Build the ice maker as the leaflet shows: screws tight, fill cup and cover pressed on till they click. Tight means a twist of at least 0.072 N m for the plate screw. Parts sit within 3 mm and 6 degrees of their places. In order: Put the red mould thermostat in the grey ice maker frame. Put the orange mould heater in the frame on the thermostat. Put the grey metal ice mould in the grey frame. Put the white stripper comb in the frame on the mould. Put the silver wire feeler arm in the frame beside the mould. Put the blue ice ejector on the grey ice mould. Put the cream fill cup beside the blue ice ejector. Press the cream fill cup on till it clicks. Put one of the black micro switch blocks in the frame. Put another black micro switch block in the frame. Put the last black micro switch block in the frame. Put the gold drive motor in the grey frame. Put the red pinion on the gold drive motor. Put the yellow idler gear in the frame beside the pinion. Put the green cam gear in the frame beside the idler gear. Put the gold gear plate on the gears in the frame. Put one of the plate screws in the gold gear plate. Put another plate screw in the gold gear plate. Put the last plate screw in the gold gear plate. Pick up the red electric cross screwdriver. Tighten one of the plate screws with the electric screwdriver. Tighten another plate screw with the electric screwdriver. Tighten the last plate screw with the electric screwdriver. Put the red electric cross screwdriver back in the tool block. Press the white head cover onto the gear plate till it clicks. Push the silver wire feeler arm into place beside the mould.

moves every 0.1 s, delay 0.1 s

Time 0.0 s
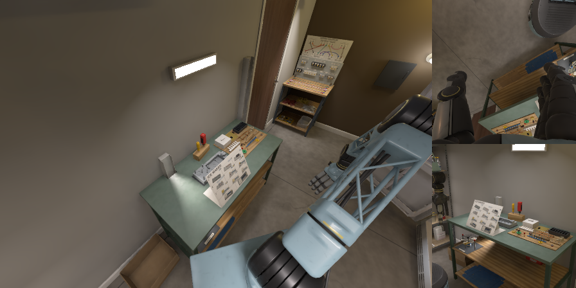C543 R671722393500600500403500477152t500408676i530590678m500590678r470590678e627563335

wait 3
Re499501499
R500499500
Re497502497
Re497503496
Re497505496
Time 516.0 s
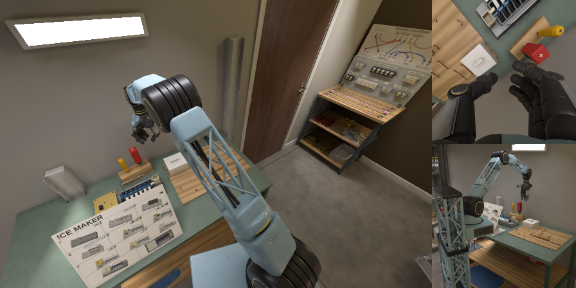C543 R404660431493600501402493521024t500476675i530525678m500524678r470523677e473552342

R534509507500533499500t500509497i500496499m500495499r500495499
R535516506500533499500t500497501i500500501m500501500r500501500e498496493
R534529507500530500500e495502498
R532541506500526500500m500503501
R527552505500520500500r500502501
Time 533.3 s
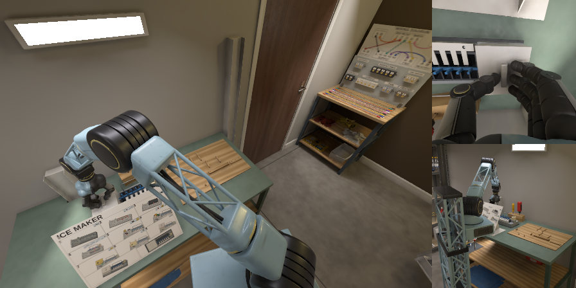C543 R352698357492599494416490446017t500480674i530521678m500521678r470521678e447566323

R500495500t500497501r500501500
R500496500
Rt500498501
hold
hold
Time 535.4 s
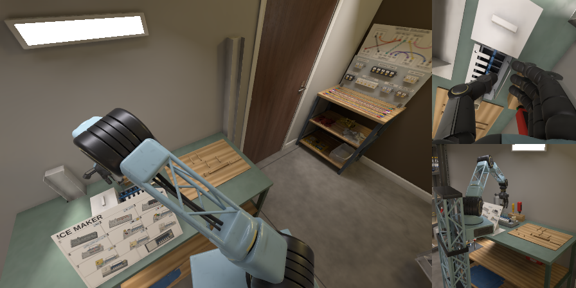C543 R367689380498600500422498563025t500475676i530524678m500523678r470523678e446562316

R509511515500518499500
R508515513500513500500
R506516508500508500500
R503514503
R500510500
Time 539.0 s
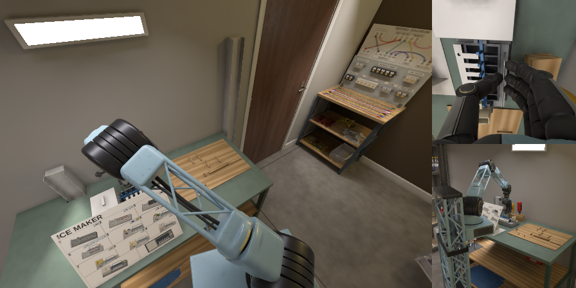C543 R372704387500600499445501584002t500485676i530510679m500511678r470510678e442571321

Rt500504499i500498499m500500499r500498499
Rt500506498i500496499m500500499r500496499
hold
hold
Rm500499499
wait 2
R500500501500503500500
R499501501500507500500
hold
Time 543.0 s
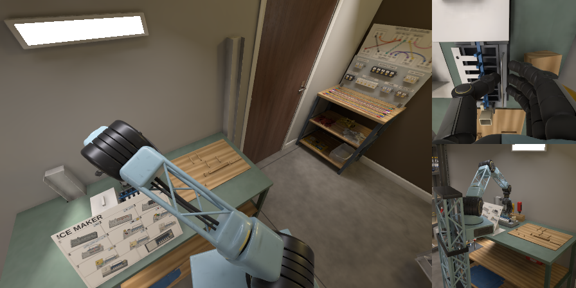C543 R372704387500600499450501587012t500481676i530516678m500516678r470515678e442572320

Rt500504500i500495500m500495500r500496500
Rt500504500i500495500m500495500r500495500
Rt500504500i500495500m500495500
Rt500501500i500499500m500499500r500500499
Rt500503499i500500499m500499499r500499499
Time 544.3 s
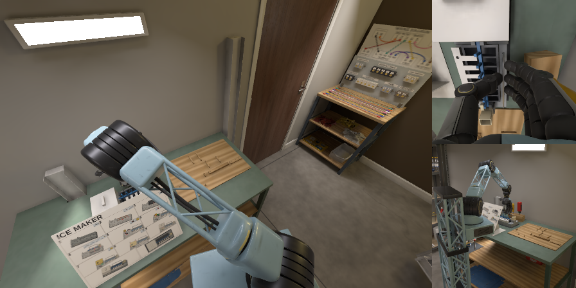C543 R372704387500600499450501587001t500486675i530509678m500510678r470511678e442572320

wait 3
Rt500502500m500499500r500498500
Rt500501500m500499500r500499500
Rt500499500i500501500m500501500r500501500
hold
Rt500499500i500502500m500502500r500502500
Rt500498500i500502500
Rt500495500i500506500m500505500r500505500
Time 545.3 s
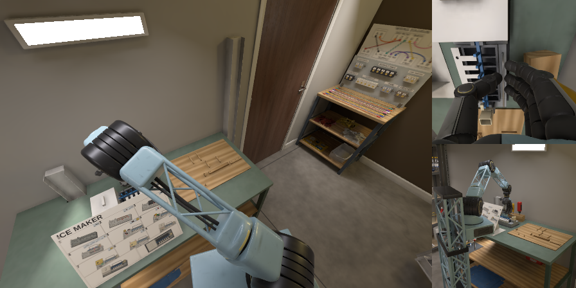C543 R371704388500600499451501587004t500484676i530510678m500511678r470513679e442572320

Rt500493500i500510501m500509500r500507500
hold
Ri500506500
hold
hold
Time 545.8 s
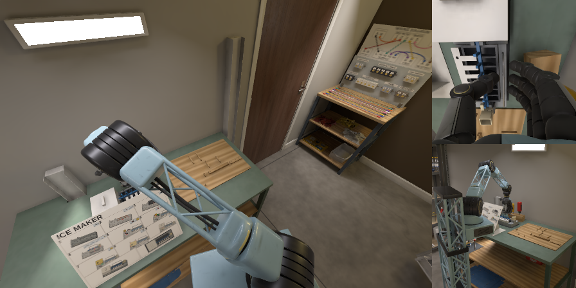C543 R371704388500600499451501587019t500477676i530520678m500520678r470520679e442572320

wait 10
R500494500t500497500i500504500m500503500r500504499
R501486500t500493500i500507500m500507500r500507499e502492494
R501475500t500490500i500510500m500510500r500510500
R502467498t500488500i500511500m500511500r500511500
R507461495t500488500i500512500m500512500r500512500
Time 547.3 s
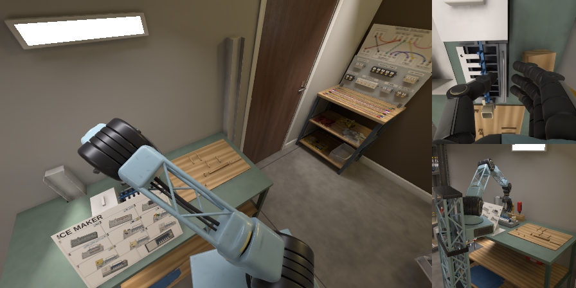C543 R372698388500600500451500587034t500470676i530528678m500528678r470528678e442570319

R514460490t500488500i500511500m500511500r500511500
R520466485t500492500r500508500
R522476483500500500500
R521487485
R518492487
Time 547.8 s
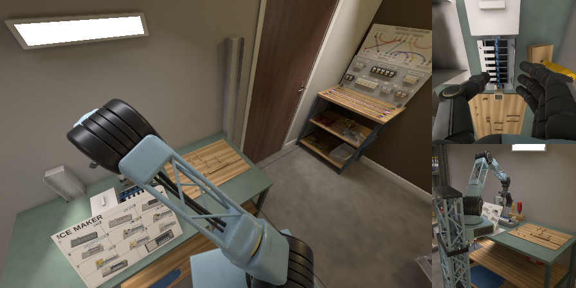C543 R379682382499600500451500587058t500458676i530540678m500540678r470540678e450554313

R514495489
R510496492
R507498495
R504498498
R502499499
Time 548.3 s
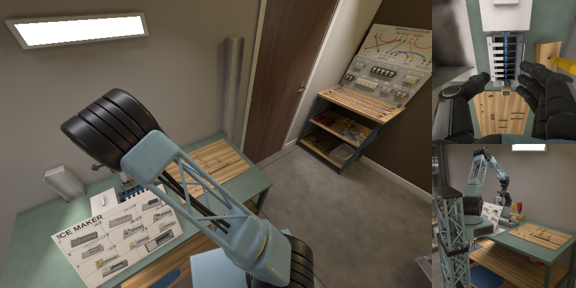C543 R385680377500600500451500587059t500458676i530540678m500540678r470540678e455547309

hold
R501500500
hold
hold
hold
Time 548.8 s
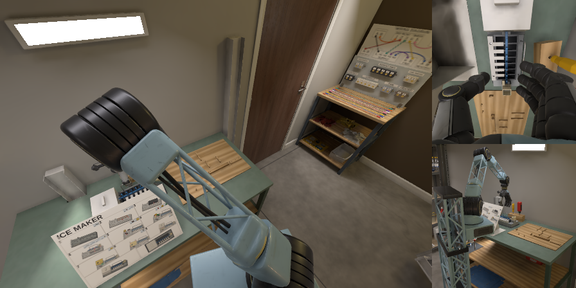C543 R386679377500600500451500587059t500458676i530540678m500540678r470540678e455547309

hold
hold
hold
hold
hold
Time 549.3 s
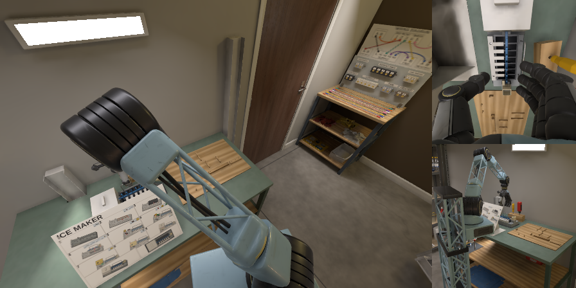C543 R386679377500600500451500587059t500458676i530540678m500540678r470540678e455547309

done
